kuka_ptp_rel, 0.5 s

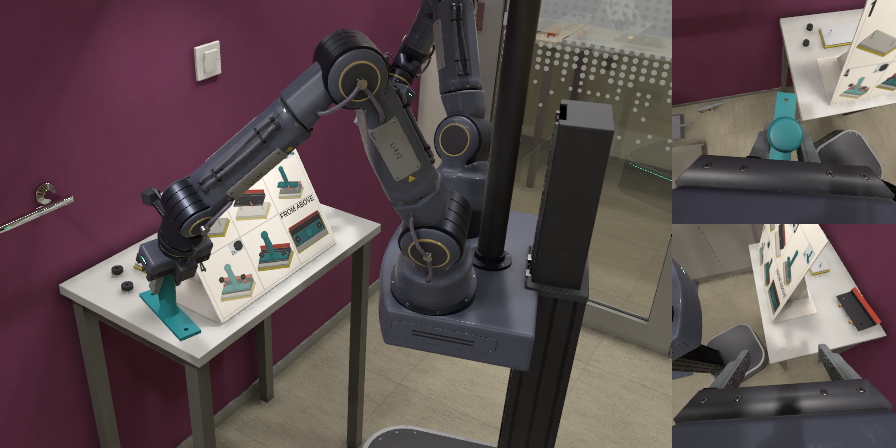R joints 20 15 -46 103 35 77 38, 310 -423 1051, 31 57 -76, 88 -47 1, 97. L joints 1 22 -34 101 35 43 89, 489 359 1036, 42 -28 -86, -56 -83 0, 30. Torso joints 582. Base. Camera -77 1292 1741, 24 -84 -49, -96 -28 1

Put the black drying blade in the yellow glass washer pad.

R: PTP_REL {A1 0.07, A2 -0.26, A3 -0.08, A4 0.18, A5 -0.12, A6 0.04, A7 -0.17}
L: PTP_REL {A1 -0.04, A2 -0.36, A3 -0.05, A4 0.32, A5 -0.07, A6 -0.08, A7 -0.11}
L: GRIP(0.3)
SET_base({forward 112.1, left -13.0, turn_left 3.81})
